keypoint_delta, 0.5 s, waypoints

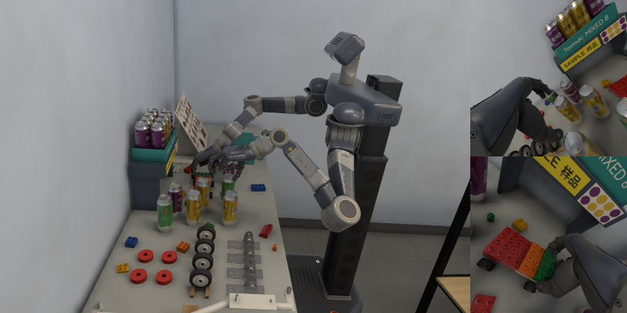R -94 690 1292, 0 100 -1, -100 0 2, 57, tips 14 12 124, 24 84 125, 6 84 125, -10 43 56, -22 42 51. L -7 537 1025, -37 93 1, 93 37 0, 73, tips 15 -3 124, 24 -91 125, 6 -91 125, -10 -40 66, -21 -39 59. Base. Camera 1568, 3 42 91, 100 -6 0

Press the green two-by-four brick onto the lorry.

R503515503487499503516500502t504539489i498479497m499480496r500500500l500500500 L499500500497499500505502500t500501500i500500500m500500500r500500500l500500500 B500500500
